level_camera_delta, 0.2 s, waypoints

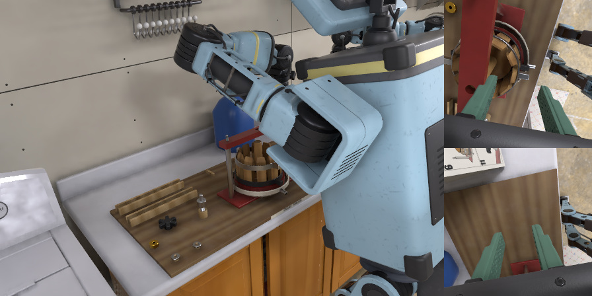R 410 414 1342, 0 100 -1, 64 -1 -77, 38. L 147 418 1079, 1 100 1, 62 1 -78, 55. Base. Camera 679, -3 42 91, 100 8 0

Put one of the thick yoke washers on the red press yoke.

R501500500 L499496498500500500500 B500500500
